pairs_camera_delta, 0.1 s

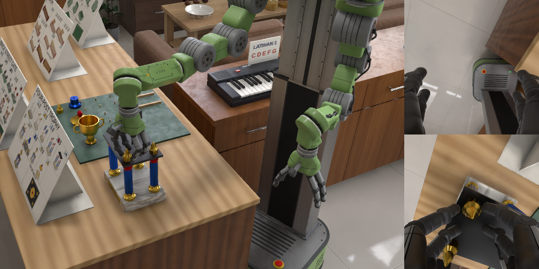R -224 56 1605, -4 82 58, -83 -35 44, 32, tips 18 -24 146, 18 24 147, -18 23 146, -18 -23 146. L 303 175 1589, -4 81 58, -78 -39 49, 126, tips 18 74 147, 18 -74 147, -18 -74 147, -18 74 147. Base. Camera 1956, 4 -82 -58

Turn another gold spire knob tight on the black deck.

R: position x=-8 y=-2 z=+3 rotation rx=+1.1 ry=-22.0 rz=-15.6 grip=-9 thumb thumb_x=+0 thumb_y=+5 thumb_z=-1 index index_x=+0 index_y=-8 index_z=-2 middle middle_x=+0 middle_y=-8 middle_z=-2 ring ring_x=+0 ring_y=+8 ring_z=-2 | L: position x=+0 y=+0 z=+0 | base forward=+0 left=+0 turn_left=+0.0
